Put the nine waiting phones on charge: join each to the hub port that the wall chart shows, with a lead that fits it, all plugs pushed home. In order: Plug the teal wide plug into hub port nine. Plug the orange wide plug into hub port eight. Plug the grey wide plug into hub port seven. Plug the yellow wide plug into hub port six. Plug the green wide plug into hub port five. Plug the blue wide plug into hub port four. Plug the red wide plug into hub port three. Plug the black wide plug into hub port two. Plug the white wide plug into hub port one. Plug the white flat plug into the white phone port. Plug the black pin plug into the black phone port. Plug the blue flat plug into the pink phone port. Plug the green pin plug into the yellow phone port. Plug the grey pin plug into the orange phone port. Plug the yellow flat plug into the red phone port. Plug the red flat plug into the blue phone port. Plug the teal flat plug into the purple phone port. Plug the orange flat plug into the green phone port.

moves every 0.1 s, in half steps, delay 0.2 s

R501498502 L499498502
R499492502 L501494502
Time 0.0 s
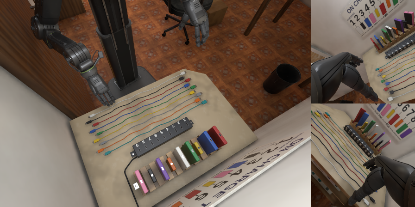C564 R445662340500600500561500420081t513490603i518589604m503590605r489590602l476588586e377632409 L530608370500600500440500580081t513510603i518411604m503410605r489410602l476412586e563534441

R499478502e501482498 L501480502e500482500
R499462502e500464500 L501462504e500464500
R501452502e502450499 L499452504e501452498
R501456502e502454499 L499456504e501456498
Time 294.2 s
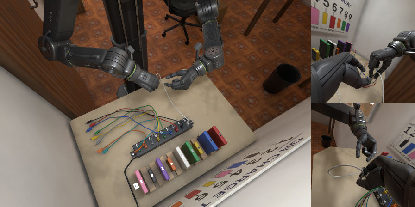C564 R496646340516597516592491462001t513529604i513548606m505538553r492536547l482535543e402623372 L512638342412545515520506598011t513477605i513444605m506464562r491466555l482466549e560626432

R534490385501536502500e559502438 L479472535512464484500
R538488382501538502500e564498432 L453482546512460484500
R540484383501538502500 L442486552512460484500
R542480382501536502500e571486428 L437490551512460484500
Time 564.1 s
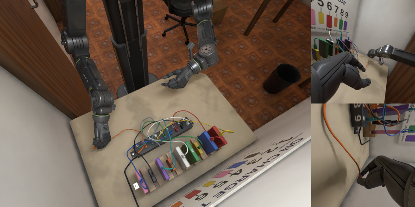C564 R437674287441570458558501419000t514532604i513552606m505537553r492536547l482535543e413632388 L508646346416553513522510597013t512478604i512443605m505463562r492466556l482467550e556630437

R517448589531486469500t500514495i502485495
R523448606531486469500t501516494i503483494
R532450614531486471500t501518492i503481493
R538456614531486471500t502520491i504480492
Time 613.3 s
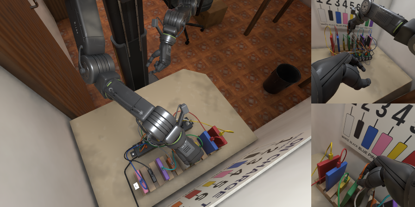C564 R530640274528595513564492423001t511530605i513549606m506538553r491536547l481535543e449611337 L493637356429566477460490591013t513478604i513443605m505463562r492466555l482468550e541636453

R501504502500472500500
R501504502500472500500
R501504502500480500500
hold
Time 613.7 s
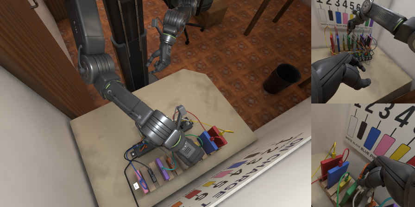C564 R530640274527595516572492431001t512529605i513549606m506538553r491536548l482534543e450610336 L493637356429566477460490591013t513478604i513443605m505463562r492466555l482468550e541635453

hold
hold
hold
R499504502501510502500
R499504504501522502500
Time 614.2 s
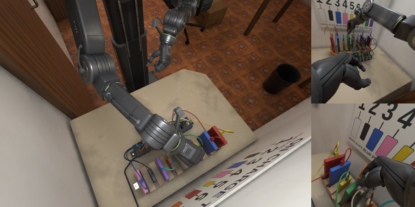C564 R530640274526595518576492435002t512529606i513549606m506538553r491536548l482534543e450608335 L493637356429566477460490591013t513478604i513443605m505463562r492466555l482468550e541636453

R499502504500534500500
R499502504500540500500
R499502504500542500500
R499500504500542500500
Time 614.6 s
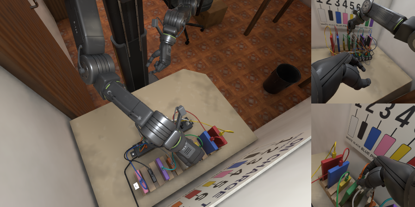C564 R529639274527595515569492428001t512529605i513549606m506538553r491536548l482534543e450610336 L493637356429566477460490591013t513478604i513443605m505463562r492466555l482468550e541636453

R499498504500538500500
R499494504500532500500
R499492502500524500500
R499488502
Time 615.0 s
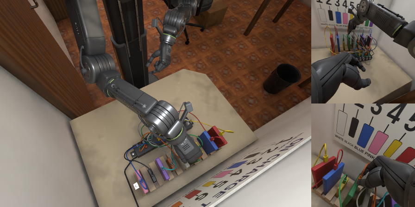C564 R529639274530595509550492414001t511530605i513549606m506538553r491536548l482534543e449614340 L493637356429566477460490591013t513478604i513443605m505463562r492466555l482468550e541636453

R499490502498508501500
L499498502
hold
hold
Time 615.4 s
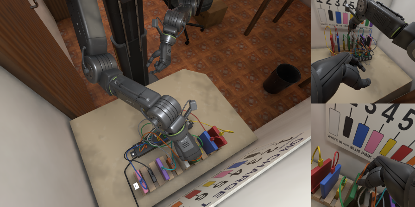C564 R529638274531595506541492409001t511529605i513549606m506538553r491536548l482534543e450615341 L493637356429566477460490591013t513478604i513443605m505463562r492466555l482468550e541636453

hold
R498478507500494500500t503514495i502486495r500500499 L514484504500502500500
R496456514499488498500t503515495 L528470505499506502500
R489436528496478495500l500501500e469490486 L547462497498516507500
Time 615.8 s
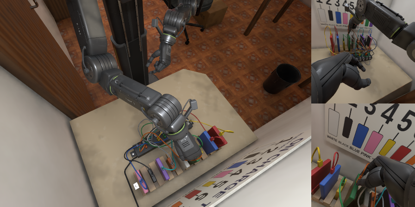C564 R529638274530595505540492409001t511529605i513549606m506538553r491536548l482534543e450615341 L493637356429566477460490591013t513478604i513443605m505463562r492466555l482468550e541636453

R485432544493468491500 L559466488498528509500
R477440558493462490500 L564474476497536513500
R473454568493458490500 L562484468497538513500
R471470575493458490500 L556492464496538516500
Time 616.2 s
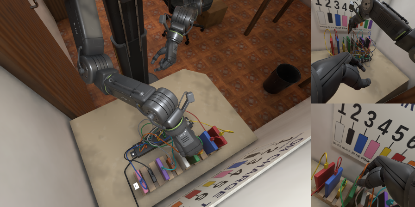C564 R528629277532595506549489414001t511530605i513549606m506538553r491536548l481535543e446614339 L499632355425564482468489594013t513478604i513443605m505463562r492466555l482468550e550633450

R470484579493456490500 L551498461496538516500
R469494581495456489500 L547502462496538516500
R469498583495456489500 L544502463496534514500
R467504584495458491500 L530502475497524511500
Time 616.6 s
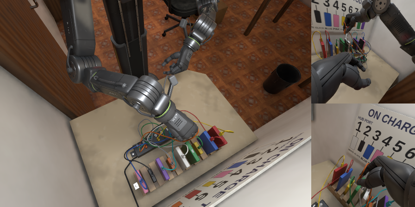C564 R524623289535593509567482428001t511530605i513549606m506538553r491536548l481535543e435616341 L509630350418558499491489599013t513478604i513443605m505463562r492466555l482468550e564627442

R469508583493458491500 L515500487
R470510579495460491500
R474510570495466491500
R482506547498476492500
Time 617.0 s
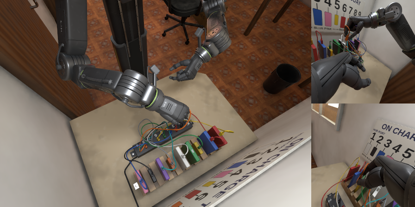C564 R519624303537592515581475447001t511530605i513549606m506538553r491536548l481535543e425618345 L515631345415552511508491599013t513478604i513443605m505463562r492466555l482468550e567624435

hold
hold
hold
hold
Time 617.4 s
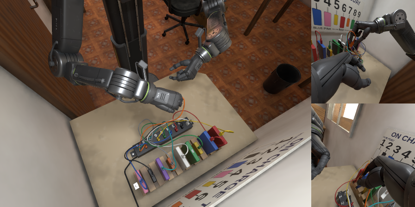C564 R515625312539590518587470461001t511530605i513549606m506538553r491536548l481535543e419618348 L514631345415552512508491599013t513478604i513443605m505463562r492466555l482468550e567624435

hold
hold
hold
L499498504
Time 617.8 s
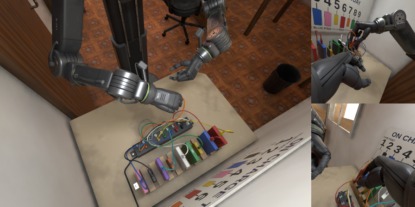C564 R516625312539590519587470462001t511530605i513549606m506538553r491536548l481535543e419618348 L514631345415552512508491599013t513478604i513443605m505463562r492466555l482468550e567624435

hold
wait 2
Re512508507
Re526522520
Re542534530
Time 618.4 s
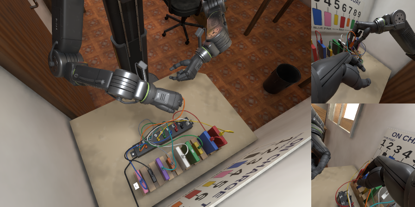C564 R516625312539590519587470462001t511530605i513549606m506538553r491536548l481535543e419618348 L514631345415552512508491599013t513478604i513443605m505463562r492466555l482468550e567624435

Re547536533
hold
hold
hold
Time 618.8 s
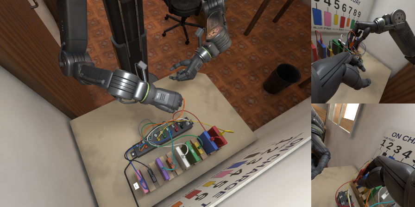C564 R516625312539590519587470462001t511530605i513549606m506538553r491536548l481535543e424623352 L514631345415552512508491599013t513478604i513443605m505463562r492466555l482468550e567624435

hold
R487508520498498501500e477498506
R474516542498494501500e450496514
R458530566498492499500e429500534
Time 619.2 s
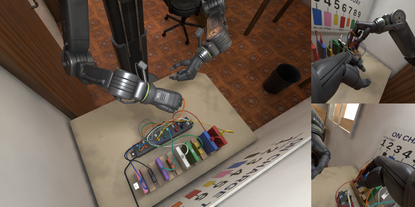C564 R515625312539590519587470462001t511530605i513549606m506538553r491536548l481535543e426624354 L514631345415552512508491599013t513478604i513443605m505463562r492466555l482468550e567624435

R446538582498490499500e421504553
R440546591497488497500e420504570 L499498502
R437550594498488499500e421500580
R439554594499488498500
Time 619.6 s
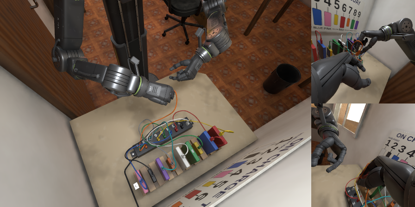C564 R509630322539590519589469466001t511530605i513549606m506538553r491536548l481535543e416624359 L514631345415552512508491599013t513478604i513443605m505463562r492466555l482468550e568624435

R442558589499490498500 L499502502500502500500
R447556579499492498500 L490518501499506502500
R457552568 L477536500499512504500
R465544553500496500500 L462558498498520507500
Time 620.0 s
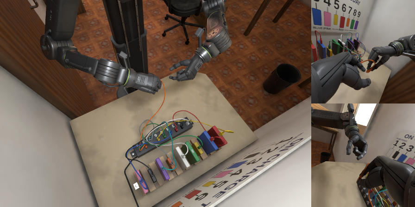C564 R499639337539590520590467472001t511530605i513549606m506538553r491536548l481535543e402623373 L514631345415552512509491599013t513478604i513443605m505463562r492466555l482468550e567624435

R474536541 L454572498498524509500
R484522523 L448574500498524509500
L449566504498520507500
R497502505 L454552507497514505500
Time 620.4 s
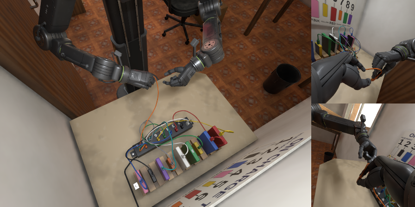C564 R493647346539590521591467474001t511530605i513549606m506538553r491536548l481535543e395621383 L508641345415548522520492598013t513478604i513443605m505463562r492466555l482468550e563625432

L463536508499508502500
L477520508
hold
L497502505
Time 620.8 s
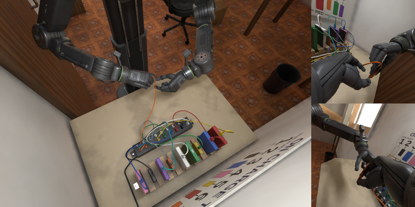C564 R492648347539590521591467474001t511530605i513549606m506538553r491536548l481535543e394620385 L501649346415545528528494596013t513478604i513443605m505463562r492466555l482468550e557627429

hold
L501500502
hold
L495500504496498501500t500499500i500501500
L483504507491494505500t500494499i500506499m500500498r500500499l500499499
L474508509488490508500t500499500i500501500m499500500r500500501l500499500
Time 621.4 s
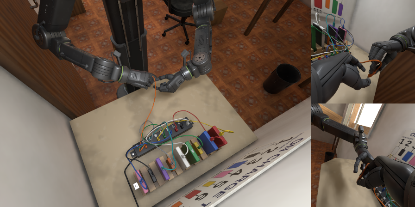C564 R492648347538590521591467474001t511530605i513549606m506538553r491536548l481535543e394620385 L500650346416546528528494596013t513478604i513443605m505463562r492466555l482468550e556628429

L472510510490492507500t500495499i500505499m500500499r500500499l500499500
L477508508493494504500t500502501i500498501m500500501r500500501l500500501
hold
hold
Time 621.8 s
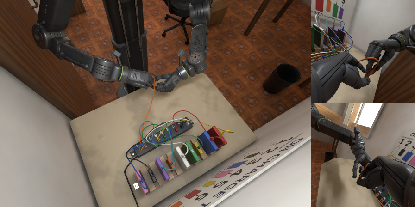C564 R492648347538590521591467474001t511530605i513549606m506538553r491536548l481535543e394620385 L496651347413544522524500597007t513474604i513447605m505464561r492466555l482467549e553630433

hold
Lt500495500i500506500
hold
Lt500494500i500507500
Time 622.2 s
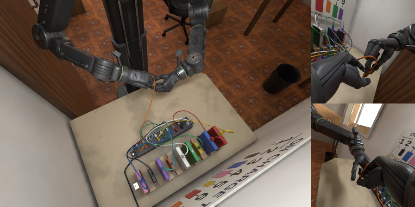C564 R492648347538590521591467474001t511530605i513549606m506538553r491536548l481535543e394620385 L495652347413544521523501597010t513477605i513444606m505464562r492466556l482467550e552630433

Lt500495500i501507500
Lt500495500i501507500
Lt500495500i501508499
Lt500496499i501506498
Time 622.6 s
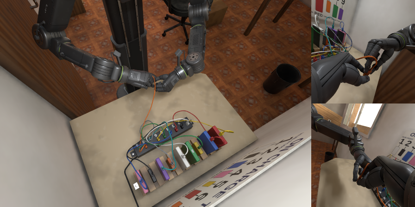C564 R492648347538590521591467474001t511530605i513549606m506538553r491536548l481535543e394620385 L495652347413544521523501597000t513470605i513452606m505463562r492466556l482467550e552630433

Lt501491497i502509497m500500498r500500498l501500498
Lm500500497
Lt501490497i502511497r500500497
Li501511496m500500497l500500498
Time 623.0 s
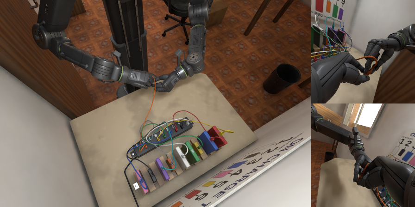C564 R492648347538590521591467474001t511530605i513549606m506538553r491536548l481535543e394620385 L495652347413544521523501597000t513469605i514454606m505463561r492466555l482467549e552630433

hold
Lm500500497r500500498l500500498
hold
hold
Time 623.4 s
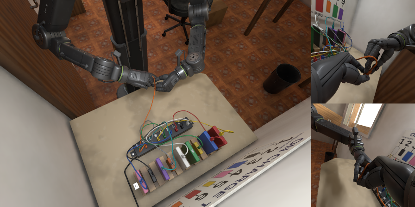C564 R492648347538590521591467474001t511530605i513549606m506538553r491536548l481535543e394620385 L495652347413544521523501597000t513469605i514454606m505463558r492467552l482467547e552630433

Lm500500498r500500498l500499498
hold
hold
hold
Lm500499499r500499499
hold
hold
hold
Lr499499499l500499500
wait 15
Rm500500499
Rt503510497i502490497m500500501r500499501l500499501
Rt502501498i500499498m499499506r500499504l501499502
Rt502495499i500505499r500498506l500499504 Lt502490497i501510497
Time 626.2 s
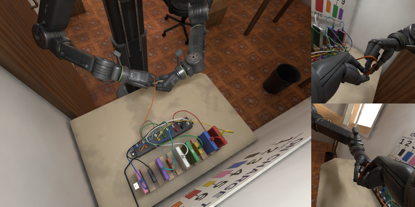C564 R492648347538590521591467474001t511530605i513549606m506538553r491536548l481535543e394620385 L495652347413544521523501597000t513469605i514454606m505462554r491465548l482465544e552630433

Rt501494499i499506499r500499504l501498505
Rt501494500i499506500m500500502
Rt500497500i499504500m500500502r500500502
Ri500503500l500500501
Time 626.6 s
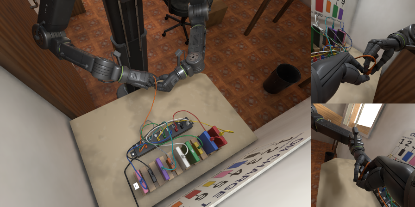C564 R492648347538590521591467474006t513526604i513553605m505537559r491534553l482534547e394620385 L495652347413544521523501597000t513469605i513454606m505462554r491465548l482465544e552630433

Rm500500502l500500501
R501494504493502506500r500500501
R500488506489502511500
R501484510483502515500i499500500
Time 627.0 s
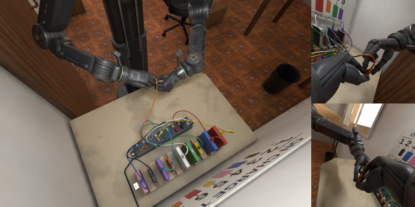C564 R492648347538590521591467474011t513523604i513556605m505537561r491534555l482533549e394620385 L495652347413544521523501597000t513469605i514454606m505462554r491465548l482465544e552630433

R499484511483502515500
R500488508
R499492504i500499500
hold
